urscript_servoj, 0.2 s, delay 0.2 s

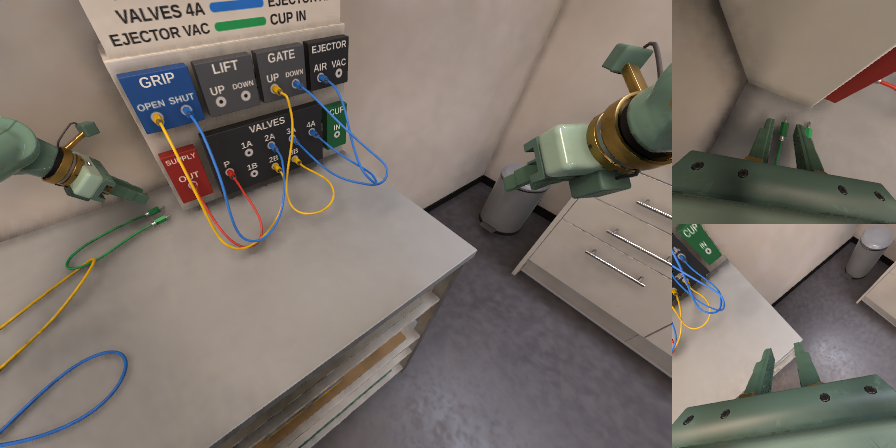R joints 107 68 -77 131 105 -101 89, 497 -266 1050, 57 6 -82, 10 -99 0, 28. L joints 84 50 -70 43 130 -79 -38, 670 448 881, 40 -40 -82, -71 -71 0, 28. Torso joints 254. Base. Head 0 46. Camera 183 0 1290, 69 0 -72, 0 -100 0
servoj([1.8702, 1.1816, -1.3466, 2.2832, 1.8412, -1.7550, 1.5475]) # right
rq_move(189) # right
servoj([1.4666, 0.8727, -1.2224, 0.7589, 2.2673, -1.3776, -0.6598]) # left
rq_move(191) # left
set_torso([0.254])
set_base([0.000, 0.000, 0.0000])
set_head([-0.0005, 0.8027])

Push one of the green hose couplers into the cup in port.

servoj([1.4488, 0.8726, -1.2114, 0.7575, 2.2724, -1.3631, -0.6854]) # left
set_base([0.000, 0.000, 0.0001])
set_head([-0.0005, 0.8010])
